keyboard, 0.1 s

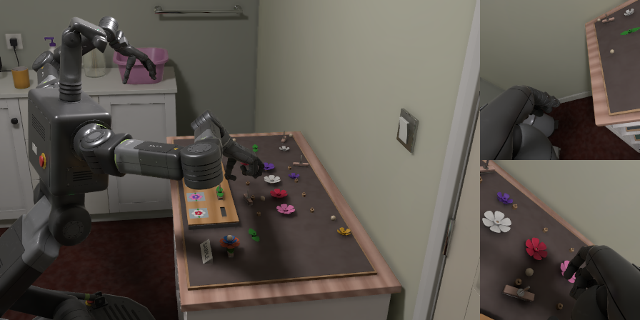R 31 790 1505, 8 100 -3, 99 -7 10, 33, tips 16 14 109, 16 80 110, 7 44 74, -10 42 64, -21 39 59. L -369 629 2009, 0 100 0, -84 0 -54, 96, tips 15 12 123, 21 -106 124, 4 -106 125, -13 -107 122, -28 -104 102. Base. Camera 893, 1 43 90, 100 -2 0

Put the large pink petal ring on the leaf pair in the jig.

R> d23 f2 s7 q1 j1
